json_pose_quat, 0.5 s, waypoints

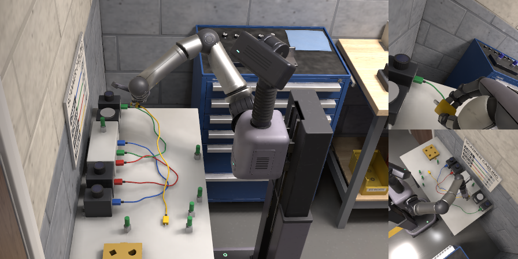R 470 -300 170, 29 -15 -95, -44 -90 0, 14, tips 13 28 103, 19 55 105, 5 54 104, -9 35 47. Base. Camera 393 1214 1311, -8 -76 -64, -100 6 5
{"arm": {"position": [0.470, -0.300, 0.170], "rotation": [0.039, 0.961, -0.223, 0.159], "gripper": 0.014, "thumb": [0.013, 0.028, 0.103], "index": [0.019, 0.055, 0.105], "middle": [0.005, 0.054, 0.104], "ring": [-0.009, 0.035, 0.047]}, "base": [0.000, 0.000, 0.000]}

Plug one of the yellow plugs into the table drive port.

{"arm": {"position": [0.473, -0.353, 0.060], "rotation": [0.007, 0.986, -0.028, 0.162], "gripper": 0.000, "thumb": [0.015, 0.054, 0.091], "index": [0.018, 0.040, 0.099], "middle": [0.004, 0.041, 0.098], "ring": [-0.009, 0.036, 0.046]}}
